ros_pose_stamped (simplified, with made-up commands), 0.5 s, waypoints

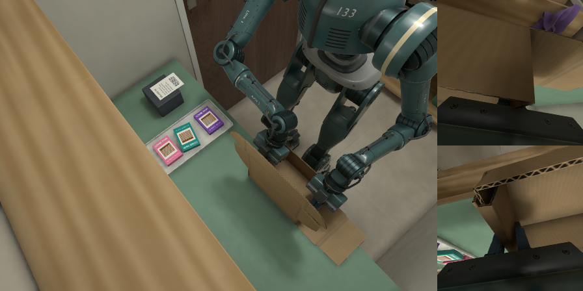R 437 100 43, 43 0 -91, 0 100 0, 20. L 433 316 35, 64 0 -77, 0 100 1, 2. Base. Camera 731 394 1060, -20 -40 -90, -77 63 -10
right_pose: {position: {x: 0.4369, y: 0.1001, z: 0.0429}, orientation: {x: 0.002, y: 0.976, z: 0.002, w: 0.218}}
right_gripper: {position: 0.0204}
left_pose: {position: {x: 0.4335, y: 0.3165, z: 0.0354}, orientation: {x: 0.002, y: 0.940, z: 0.002, w: 0.340}}
left_gripper: {position: 0.0024}
base: {forward: 0.0000, left: 0.0000, turn_left: 0.000}

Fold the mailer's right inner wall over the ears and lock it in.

right_pose: {position: {x: 0.4361, y: 0.0974, z: 0.0431}, orientation: {x: 0.002, y: 0.974, z: 0.003, w: 0.227}}
right_gripper: {position: 0.0091}
left_pose: {position: {x: 0.4322, y: 0.3151, z: 0.0271}, orientation: {x: 0.007, y: 0.938, z: -0.002, w: 0.346}}
left_gripper: {position: 0.0000}
base: {forward: 0.0001, left: 0.0002, turn_left: 0.000}
